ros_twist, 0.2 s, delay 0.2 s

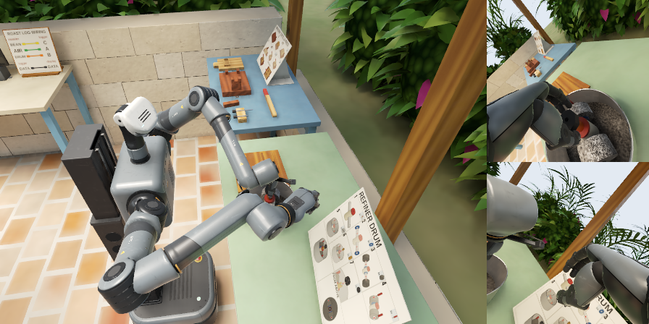R 568 -282 290, 41 29 -87, 71 50 50, 36, tips 17 20 123, 26 73 125, 6 73 125, -13 41 66. L 515 -58 142, 0 0 -100, -26 -97 0, 47, tips 17 -15 123, 26 -79 125, 6 -79 125, -13 -40 66. Base. Camera 325 -835 1011, 8 73 -67, 99 -13 -2

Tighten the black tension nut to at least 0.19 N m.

right_twist: {linear: {x: 0.000, y: 0.000, z: 0.000}, angular: {x: 0.00, y: 0.00, z: 0.00}}
right_gripper: {position: 0.036}
right_thumb: {thumb_x: 0.000, thumb_y: 0.000, thumb_z: 0.000}
right_index: {index_x: 0.000, index_y: 0.000, index_z: 0.000}
right_middle: {middle_x: 0.000, middle_y: 0.000, middle_z: 0.000}
right_ring: {ring_x: 0.000, ring_y: 0.000, ring_z: 0.000}
left_twist: {linear: {x: 0.000, y: 0.000, z: 0.000}, angular: {x: 0.00, y: 0.00, z: 0.00}}
left_gripper: {position: 0.047}
left_thumb: {thumb_x: 0.000, thumb_y: 0.000, thumb_z: 0.000}
left_index: {index_x: 0.000, index_y: 0.000, index_z: 0.000}
left_middle: {middle_x: 0.000, middle_y: 0.000, middle_z: 0.000}
left_ring: {ring_x: 0.000, ring_y: 0.000, ring_z: 0.000}
cmd_vel: {linear: {x: 0.000, y: 0.000}, angular: {z: 0.00}}
